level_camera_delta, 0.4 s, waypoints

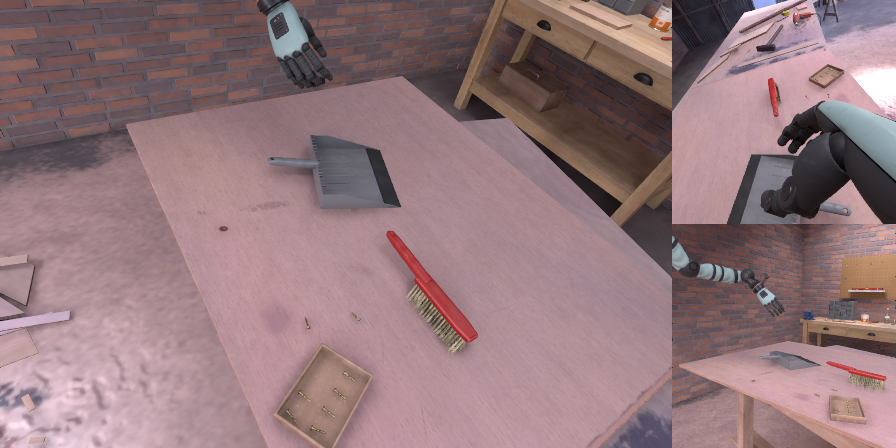R 31 397 828, 66 70 29, 13 27 -95, 56, tips 15 12 124, 24 83 126, 5 82 125, -14 83 122, -36 83 109. Base. Camera 1536, 11 72 68, 99 -15 0

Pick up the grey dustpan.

R500597499500500500501t500500500i500500500m500500500r500500500l500500500 B500500500
